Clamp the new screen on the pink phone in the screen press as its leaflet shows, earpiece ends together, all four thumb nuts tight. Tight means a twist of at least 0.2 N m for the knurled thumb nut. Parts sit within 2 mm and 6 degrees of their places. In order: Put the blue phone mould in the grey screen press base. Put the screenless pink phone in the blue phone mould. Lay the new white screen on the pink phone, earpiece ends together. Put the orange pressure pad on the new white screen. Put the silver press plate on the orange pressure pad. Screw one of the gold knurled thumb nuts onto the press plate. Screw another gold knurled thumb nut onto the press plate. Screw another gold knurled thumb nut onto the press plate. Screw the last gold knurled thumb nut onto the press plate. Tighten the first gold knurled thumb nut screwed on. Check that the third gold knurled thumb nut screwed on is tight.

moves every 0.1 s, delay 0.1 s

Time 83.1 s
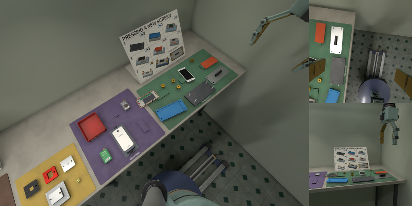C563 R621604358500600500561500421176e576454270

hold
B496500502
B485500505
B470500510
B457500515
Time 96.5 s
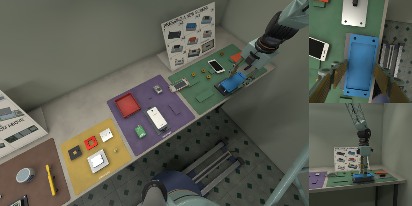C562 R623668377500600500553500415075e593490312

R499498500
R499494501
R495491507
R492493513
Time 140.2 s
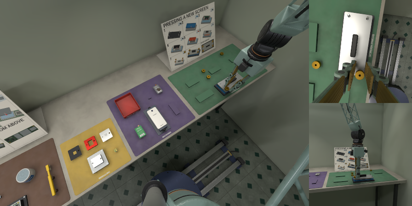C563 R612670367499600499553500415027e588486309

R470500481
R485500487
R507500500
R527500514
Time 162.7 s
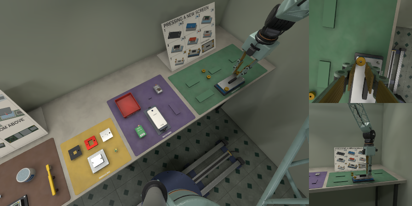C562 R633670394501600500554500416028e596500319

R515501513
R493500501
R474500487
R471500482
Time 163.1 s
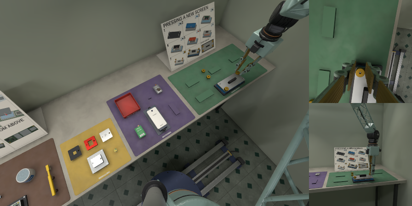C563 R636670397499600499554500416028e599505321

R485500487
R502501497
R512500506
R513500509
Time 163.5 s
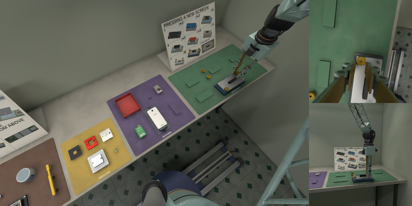C562 R631670393501600500554500416027e596500319

R508500506
hold
hold
hold
hold
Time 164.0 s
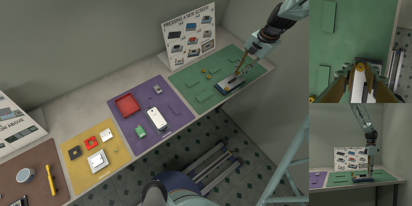C563 R634670395500600500554500416027e598503320

R500500501
R500500501500500500490
hold
hold
hold
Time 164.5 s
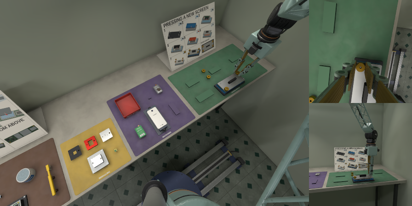C563 R634670396500600500554500416026e598503320

R500500500500503500500
R500500500500517500500
R500500500501533500500
R500500500501540500500
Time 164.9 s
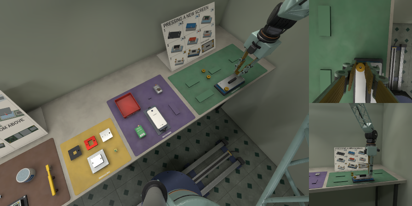C563 R634670395500600500538500408025e598503320

R500500500500541500500
R500500501499541500500
R500500501500541500500
R500500500501541500500
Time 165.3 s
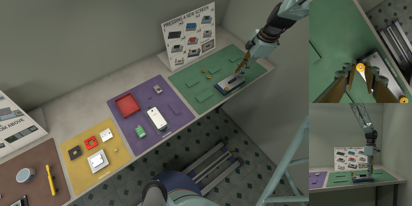C563 R634670395500600499477499403025e598503320

R500500500501540500500
R500500501500541500500
R500500501500541500500
R500500500500540500500
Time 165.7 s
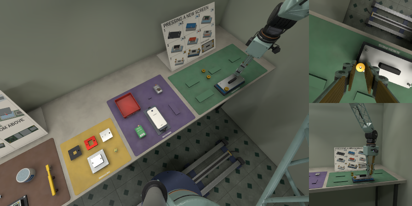C563 R634670395500600499425499434025e598503320

R500500500501538500500
R500500500500524500500
hold
hold
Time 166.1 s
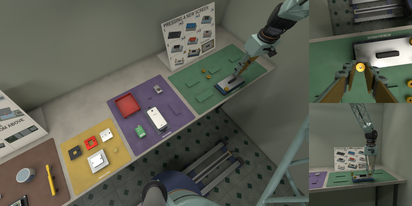C563 R634670396500600500404500472025e598502320

hold
R500500500501500500514
R500500500500500500509
hold
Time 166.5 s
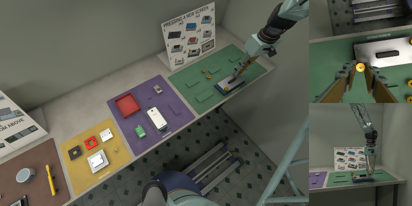C563 R634670396500600500404500472025e598502320

hold
hold
hold
R500496500
R500487500
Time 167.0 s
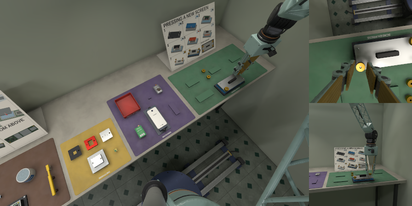C563 R634670396500600500404500472034e598503320

R495479501500497500500
R485475503500492500500
R473481506500488500500
R466491508500484500500
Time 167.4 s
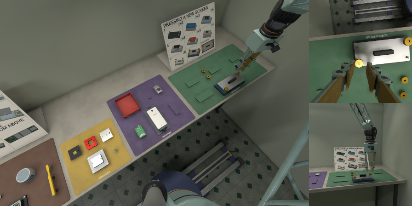C563 R631662396500600500406500467034e595498317

R463498508499482500500
R461501508499481500500
R460500509500481501506
R461500509500481501500
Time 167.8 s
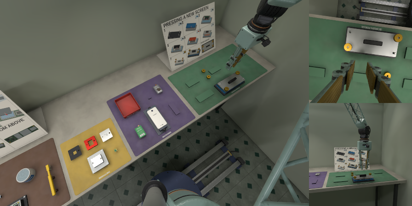C563 R615660400501600500417501444034e585495319

R462500508500481501500
R461500508500481501500
R462501508500482501500
R461502509500482501500
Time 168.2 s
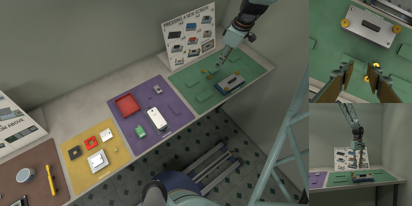C563 R599660403501600500437500422040e575494321

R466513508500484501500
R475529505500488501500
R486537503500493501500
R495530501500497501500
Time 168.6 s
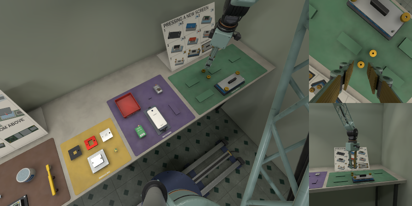C562 R584666407501600500457500410040e567497326

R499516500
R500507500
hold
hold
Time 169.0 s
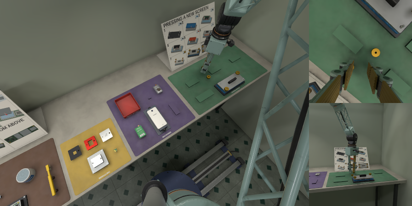C563 R583675407500600499460499408040e567502330

hold
R501496505
R502492512
R504494524
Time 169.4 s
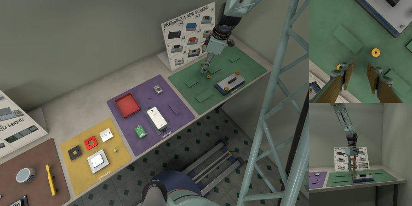C563 R583674408500600500460500409040e567502330

R505500532
R504506528
R502508516
R501506506
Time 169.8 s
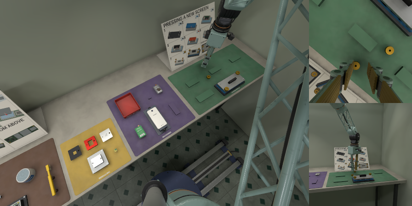C563 R585673419500600499459498409040e568509334

R500502502
hold
R500500500
hold
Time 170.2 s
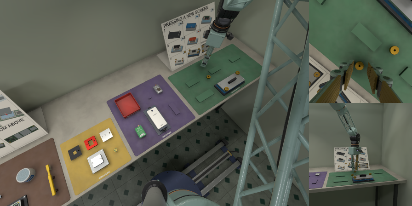C563 R585675420500600499459499409040e568511336

hold
R500504501
R500508502
R500511502
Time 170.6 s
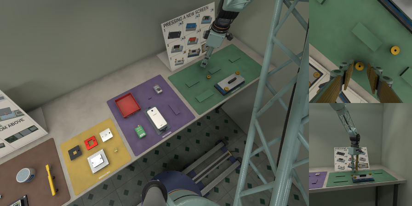C562 R585676421500600500459500409040e568511336

R500510501501500500477
R500506501
R500502500
hold
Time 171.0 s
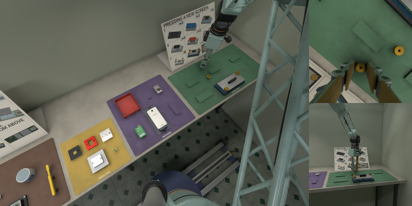C563 R585679421500600500459500409029e568513337

hold
hold
R500499500
R500493500
R500484500
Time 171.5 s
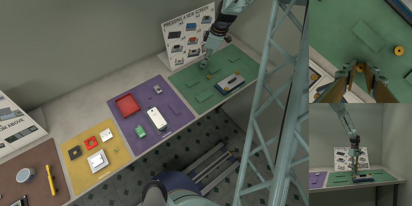C563 R585679421500600500459500409025e568513337

R500471500
R501463498499498500500
R506461487499492500500
R512467475499484500500
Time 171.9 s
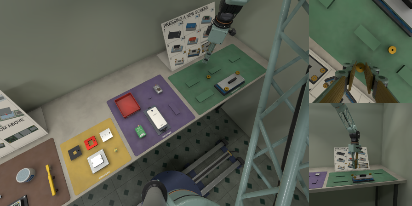C563 R585666420500600501462501408025e567506333

R517481464499477501500
R520493457498473501500
R522500455498472500500
R522500454498471499500
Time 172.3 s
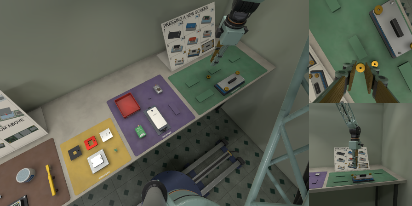C563 R593659404500600502497502400025e571493322

R521499454498471499500
R521501455498472500500
R519506459498475500500
R516512467498479500500
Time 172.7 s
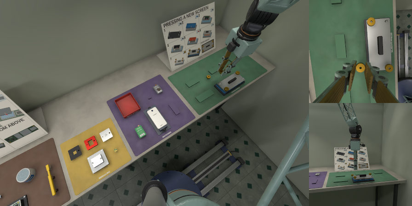C562 R602659385500600502539502408025e577485313

R510516480498487499500
R504516492498495499500
R500510499
R500503500
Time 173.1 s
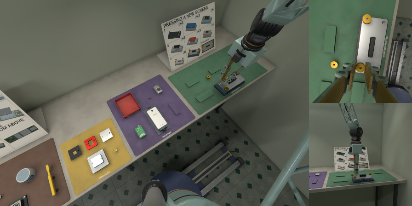C563 R606666377500600500553500415025e582485311

hold
hold
R492501495
R485503491
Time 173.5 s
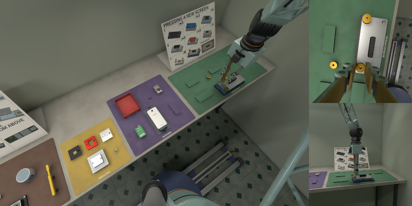C563 R605666377500600500553500415025e582486312

R488504493
R496504498
R501506499
R501506500
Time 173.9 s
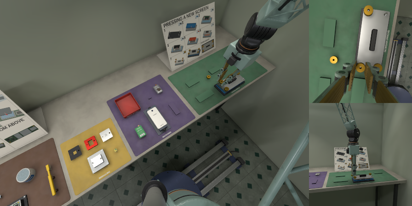C563 R601668375501600500553500415025e579485312

R500506500
R500505500
R500504500
hold
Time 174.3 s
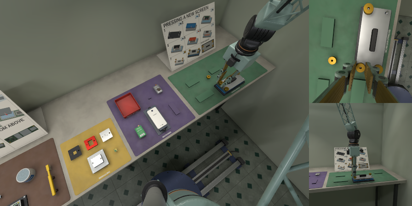C563 R602670375500600500553500415025e580487314

hold
R500501500500500500514
hold
R495500498
R487499495500499500496
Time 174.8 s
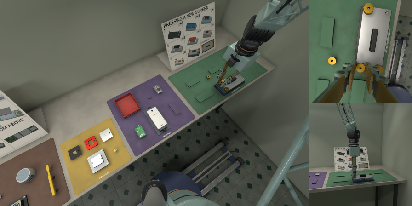C563 R602670375500600500553500415031e580487314

R487499492
R494500492500500500500
R509500500
R526499514
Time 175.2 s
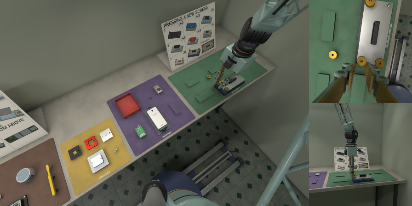C563 R597670372501600500554500416027e578485313

R529500519
R516500514
R493500501
R473499487
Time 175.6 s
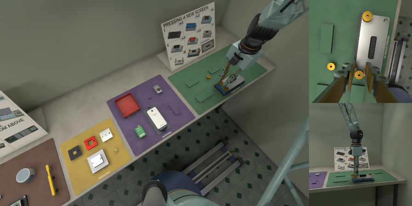C563 R606670378499600499554500416027e583489315

R471499481
R485499486
R507500499
R527500514
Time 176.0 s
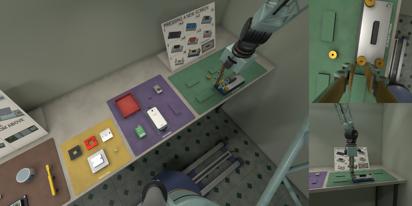C563 R597670372501600500553500415027e578485313

R530500519
R516500514
R493500501
R473500486
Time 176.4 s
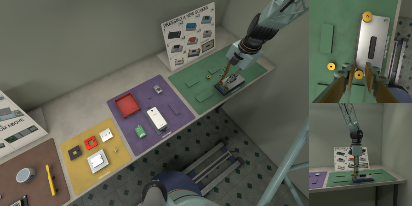C563 R606670378499600499554500416027e583489315

R471500481
R486500486
R508500500
R527499514
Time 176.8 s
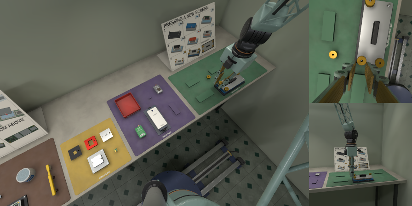C563 R597670372501600500553500415027e578485313

R529500519
R516500514
R493500501
R473500486
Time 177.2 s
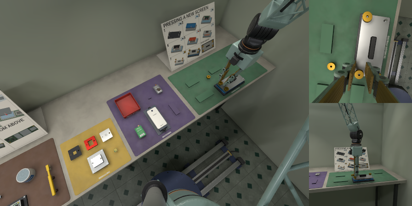C563 R606670378499600499554500416027e583489315

R471500481
R485500486
R508500499
R527499514
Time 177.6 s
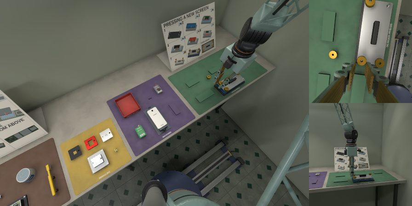C563 R597670372501600500553500415027e578485313

R530500519
R516500514
R493500501
R473500487
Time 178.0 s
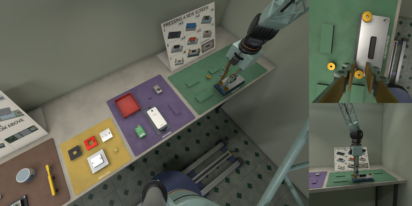C563 R606670378499600499554500416027e583489315

R471500481
R485500486
R508500499
R527500514
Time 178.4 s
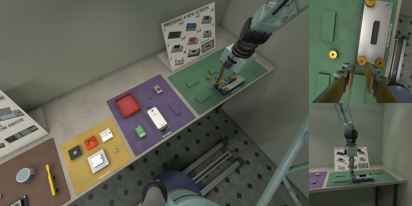C563 R597670372501600500554500416027e578485313

R529500519
R515500514
R493500501
R473500486
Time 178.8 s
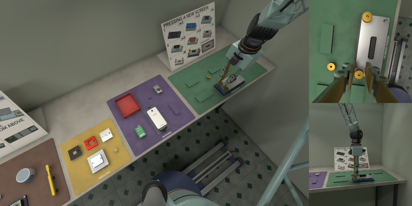C563 R606670378500600499554499416027e583489315

R471500481
R485500486
R507500499
R527500514
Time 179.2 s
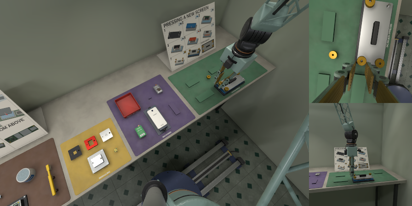C563 R597670372501600500553500415027e578485313

R530500519
R516500514
R492500500
R472500486
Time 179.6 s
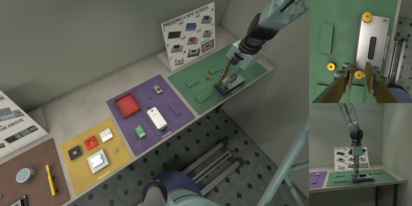C563 R606670378499600499554500416027e583489315

R471500481
R485500486
R507500499
R527500514
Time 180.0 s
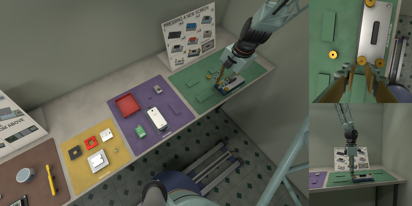C563 R597670372501600500553500416027e578485313

R529500519
R515501513
R497500502
R487500493
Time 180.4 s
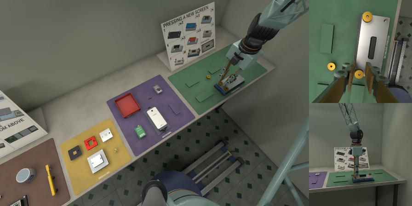C563 R606670378499600499554500416027e583489315

R487499490
R492500494
hold
hold
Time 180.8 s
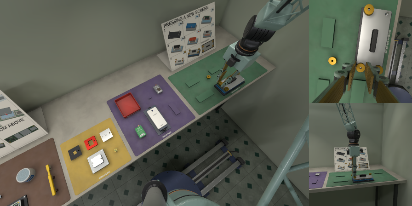C563 R602670375501600500554500416027e580487314

hold
R501493500
R499485502500500500504
R493480510
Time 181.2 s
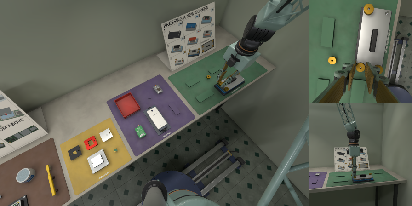C563 R602669375500600500554500416027e580486313

R485482522500500500513
R478491534
R475503539
R479520533
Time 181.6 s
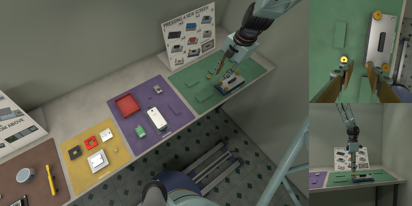C562 R596662384500600500553500416040e575485314

R485530522
R493530511
R498522504
R500511499
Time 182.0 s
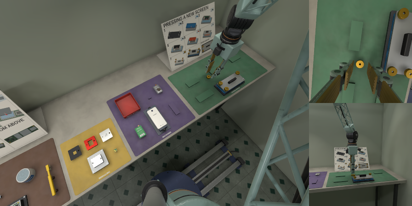C563 R589672394501600498553498416040e571495323

hold
hold
hold
R500505501
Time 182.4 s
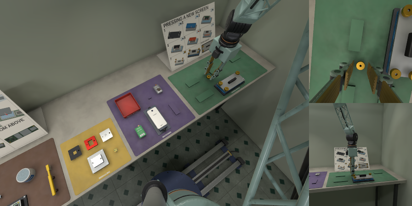C563 R589675394500600500554500416040e572496325

R500509500
R500511500
R501509500
R501506500
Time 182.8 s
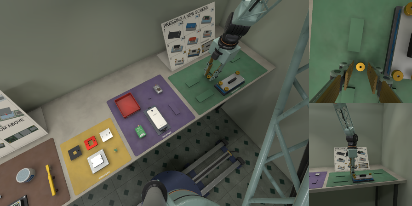C563 R589678394500600500554500416040e572498326

R500503500
hold
R500500500500500500477
R500500500
